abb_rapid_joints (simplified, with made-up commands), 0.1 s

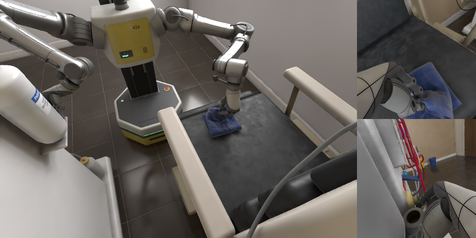R joints 132 64 -134 126 -103 97 29, 508 -384 801, 68 -36 -64, -47 -88 0, 39, tips 12 12 134, 16 89 135, 6 47 81, -11 43 71. L joints 40 72 -40 119 72 -78 51, 565 329 610, -36 -12 -93, -93 8 35, 0, tips 17 -39 135, 28 -55 135, 5 -56 137, -11 -52 132. Torso joints 389. Camera 1044 -33 1299, -59 16 -79, 32 94 -5
T_ROB_R: MoveAbsJ [131.8,63.7,-134.0,126.3,-103.2,96.9,28.5], v10, fine, tool0;
T_ROB_R: g_MoveTo 39.5;
T_ROB_R: Set_thumb [12.3,12.5,134.0];
T_ROB_R: Set_index [16.4,89.0,135.5];
T_ROB_R: Set_middle [6.5,47.3,80.6];
T_ROB_R: Set_ring [-11.2,43.0,71.5];
T_ROB_L: MoveAbsJ [39.7,71.5,-39.6,119.4,72.2,-77.9,51.3], v10, fine, tool0;
T_ROB_L: g_MoveTo 0.0;
T_ROB_L: Set_thumb [16.6,-39.3,135.4];
T_ROB_L: Set_index [28.0,-54.5,135.5];
T_ROB_L: Set_middle [4.9,-56.2,136.7];
T_ROB_L: Set_ring [-11.4,-51.7,131.6];
Set_torso [389.5];

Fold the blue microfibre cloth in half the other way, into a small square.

T_ROB_R: Set_thumb [12.2,12.9,133.9];
T_ROB_R: Set_middle [6.5,47.3,80.7];
T_ROB_L: MoveAbsJ [41.9,69.6,-41.2,115.9,75.3,-81.3,50.4], v150, fine, tool0;
T_ROB_L: Set_thumb [20.9,-76.0,118.7];
T_ROB_L: Set_index [20.1,-36.8,126.9];
T_ROB_L: Set_middle [5.9,-43.4,129.9];
T_ROB_L: Set_ring [-11.4,-52.1,131.6];
